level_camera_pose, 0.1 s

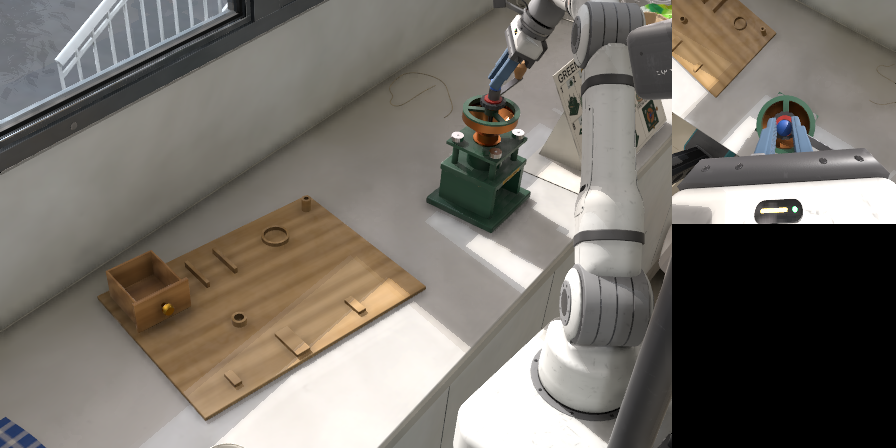R 339 921 1586, -44 90 2, 5 0 100, 21. Base. Camera 1233, 1 64 77, 100 -2 0
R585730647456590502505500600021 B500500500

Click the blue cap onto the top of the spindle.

R585731647456590502505500600000
